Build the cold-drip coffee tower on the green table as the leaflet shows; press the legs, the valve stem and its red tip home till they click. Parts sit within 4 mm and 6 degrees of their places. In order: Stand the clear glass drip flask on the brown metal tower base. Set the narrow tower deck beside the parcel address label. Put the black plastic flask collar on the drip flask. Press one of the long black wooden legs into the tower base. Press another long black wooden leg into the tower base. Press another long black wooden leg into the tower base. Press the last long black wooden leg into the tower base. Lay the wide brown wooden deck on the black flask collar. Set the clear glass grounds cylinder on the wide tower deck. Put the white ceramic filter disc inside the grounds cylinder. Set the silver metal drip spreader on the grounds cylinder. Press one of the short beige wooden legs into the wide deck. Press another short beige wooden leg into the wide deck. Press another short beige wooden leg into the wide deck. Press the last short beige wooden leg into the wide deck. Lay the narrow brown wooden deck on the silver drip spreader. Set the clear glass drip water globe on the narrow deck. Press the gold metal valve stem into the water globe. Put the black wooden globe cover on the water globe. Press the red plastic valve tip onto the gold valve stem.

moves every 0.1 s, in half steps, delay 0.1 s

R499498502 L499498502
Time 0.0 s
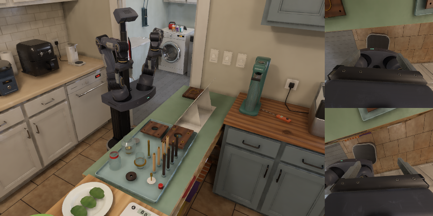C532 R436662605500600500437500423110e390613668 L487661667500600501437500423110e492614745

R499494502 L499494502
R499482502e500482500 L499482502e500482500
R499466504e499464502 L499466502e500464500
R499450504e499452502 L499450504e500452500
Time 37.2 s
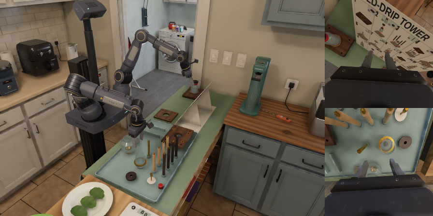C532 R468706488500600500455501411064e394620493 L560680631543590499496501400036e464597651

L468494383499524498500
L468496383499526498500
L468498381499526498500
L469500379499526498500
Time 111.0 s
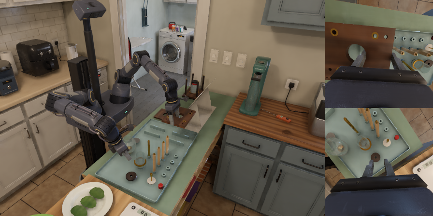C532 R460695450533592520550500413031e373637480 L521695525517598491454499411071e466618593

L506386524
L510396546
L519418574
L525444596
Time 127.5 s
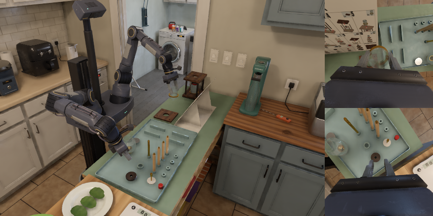C532 R460695450533592520550500413031e374637480 L524675589529593476438499421054e453592651

L550494611502476501500
L550494611501476498500
L552494614501474498500
L550494611500474500500
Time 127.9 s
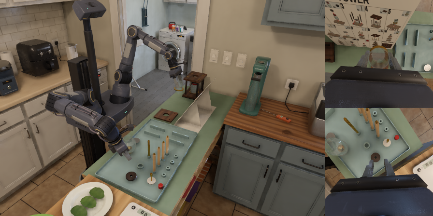C532 R460695450533592520550500413031e374637480 L535674612532593482453500412054e451593658

L552496614500474500500
L550496613500476500500
L549496615501474498500
L550496613501474498500e524506488
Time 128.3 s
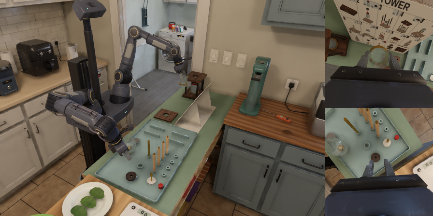C532 R460695450533592520550500413031e374637480 L545673635535593488469499405054e452593660

L550498611500474500500
L552496614500476500500
L548500613502476501500
L548498613502474499500
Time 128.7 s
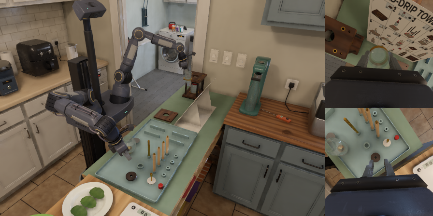C532 R460695450533592520550500413031e374637480 L556673658536593494486499401054e458595658

L549500615501474498500
L551500616501474498500
L549502615500474500500
L548500611500474500500
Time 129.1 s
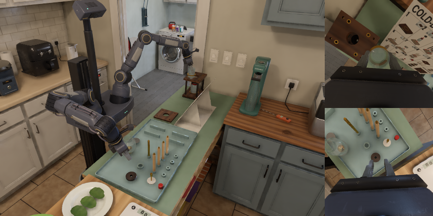C532 R460695450533592520550500413031e374637480 L566673681537593501505500400054e469601658

L546500610501476498500
L546502610501476498500
L537502591501480498500
L528500566501486498500
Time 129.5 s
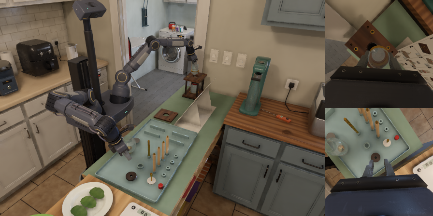C532 R460695450533592520550500413031e374637480 L575674700536593507520499402054e483612663

L514498533501492498500
L503498511
hold
hold
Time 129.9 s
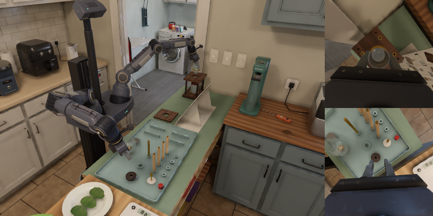C532 R460695450533592520550500413031e374637480 L579675709536593509526499404054e488619667

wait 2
L497498497
hold
L497496497
hold
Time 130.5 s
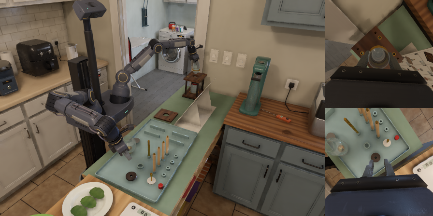C532 R460695450533592520550500413031e374637480 L578675708536593509526499404054e488619666

hold
hold
L498512501
L499526502502500501500
L499534502
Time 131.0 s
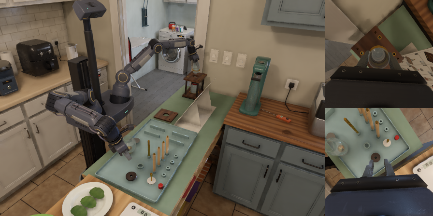C532 R460695450533592520550500413031e374637480 L578676708536593509526500404054e488619666

L498532499
L496524499
L496520499
L498524501
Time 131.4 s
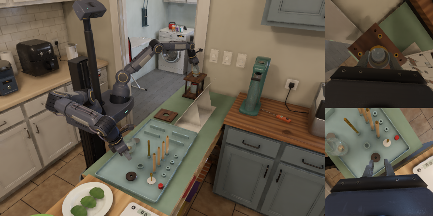C532 R460695450533592520550500413031e374637480 L579683708536593510526500404054e489619666

L498532501
L498528501
L498520501
L498508501
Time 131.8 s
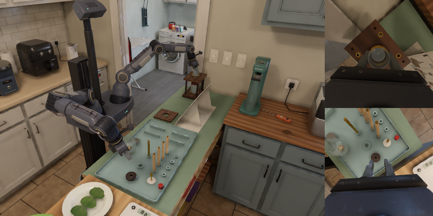C532 R460695450533592520550500413031e374637480 L579688708536593510526500404054e489620666

hold
hold
L498500499500500500515
hold
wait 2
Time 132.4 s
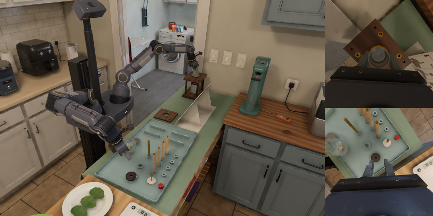C532 R460695450533592520550500413031e374637480 L579689708535593510526501404055e490620666

L498500501
hold
R495490503 L498486501
R488472505 L498466501
R481446509 L498442501
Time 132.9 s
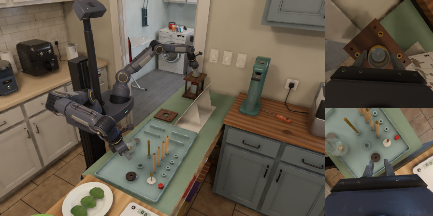C532 R460694450533592520550500413031e373637480 L579689708535593510526500404069e490620666

R473422513 L498424501
R469408516 L489432480500506500465
R466400518 L477458442499520502500
R466398518e486462527 L465488407499532504500
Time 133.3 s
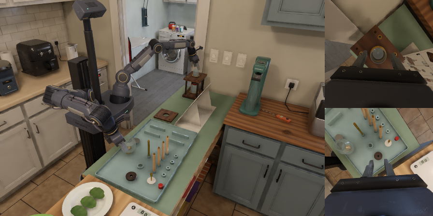C532 R455681452533592519550500413031e370629484 L578676707536593510525501403069e487618666

R467400516e489466524 L460508396499536504500
R468400518e493466525 L458520389499538504500
R466398518e497466526 L456524388499540504500
R466402518 L455524390499540504500
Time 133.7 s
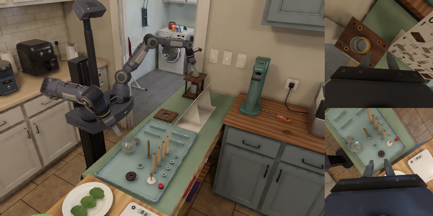C532 R448660456534592519550500413031e367621490 L571676687535594501501500400039e478607660

R468400518 L455522390499538504500
R472412517 L456524388501538504500
R478432513 L456524388501538504500
R485460508 L455524390501540504500e482488483
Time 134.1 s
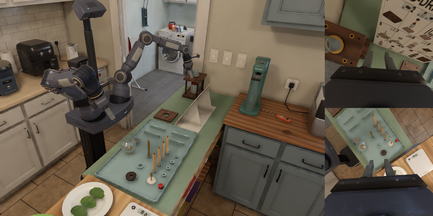C532 R442640459534592519550500413031e368614496 L562682664531595492474500403034e470601658

L455522390501540504500
L455522392501538504500
R498500501 L455522392501538502500
L455524390501538502500
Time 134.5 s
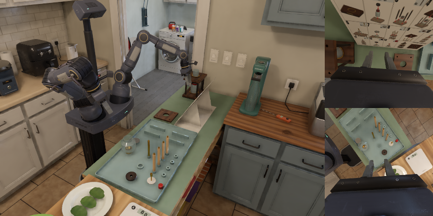C532 R441635460533592520550500413031e369613497 L554687642526596485449500414034e467599655

L455524390501538502500
L455524392501538504500
L454524394503540503500
L454522394503538503500
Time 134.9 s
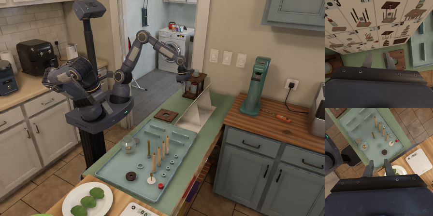C532 R441635460533592520550500413031e368613497 L546691622520596481430501429034e467599651

L456522395501538502500
L456524395501538502500
L454524394504540501500
L456522395504538501500
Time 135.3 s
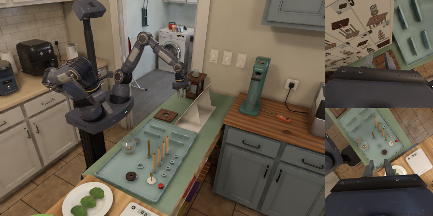C532 R441635460533592520550500413031e368613497 L537696600512597478413500451034e470600643

L455522392502538501500
L456524395502538501500e519520437
L456524397504538501500e517524432
L461520408502534501500e515524440
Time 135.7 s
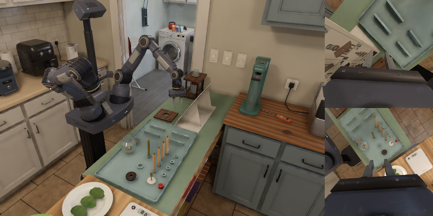C532 R441635460533592520550500413031e368613497 L529701578506597478403500476034e474604632

L468516427502528501500
L483508458500518500500
L490504483
hold
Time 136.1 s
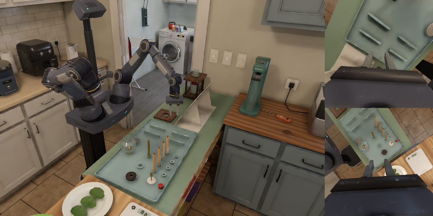C532 R441635459533592520550500413031e368613497 L522705560500598480400500498034e477608622

L499498504
hold
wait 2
R498498501 L501498504
hold
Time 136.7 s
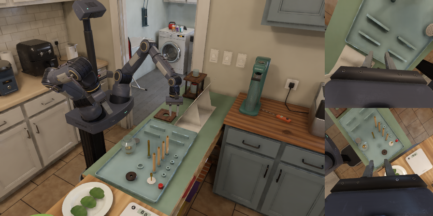C532 R441635460533592520550500413031e368613497 L521705559500598480400500500034e477608622

L501500504
hold
hold
L499498504 B500499500
